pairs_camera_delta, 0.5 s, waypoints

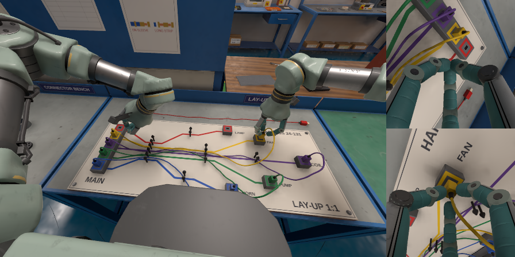R 277 11 573, -1 71 71, -9 70 -71, 18, tips 0 -15 144, 17 7 145, -16 8 146. L -240 -9 550, -62 38 68, -74 -57 -36, 0, tips 0 7 146, 7 -4 147, -6 -4 147. Base. Camera 1341, 0 -66 -75

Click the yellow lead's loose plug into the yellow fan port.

R: position x=+0 y=+0 z=-2 rotation rx=+3.9 ry=+0.7 rz=+0.1 grip=+6 thumb thumb_x=+0 thumb_y=-5 thumb_z=+3 index index_x=+1 index_y=+2 index_z=+1 middle middle_x=-1 middle_y=+2 middle_z=+1 | L: position x=-1 y=+0 z=+1 rotation rx=+0.1 ry=-0.4 rz=-0.1 thumb thumb_x=+0 thumb_y=-4 thumb_z=-2 index index_x=-4 index_y=+3 index_z=-2 middle middle_x=+6 middle_y=+4 middle_z=-2 | base forward=+0 left=+0 turn_left=+0.0
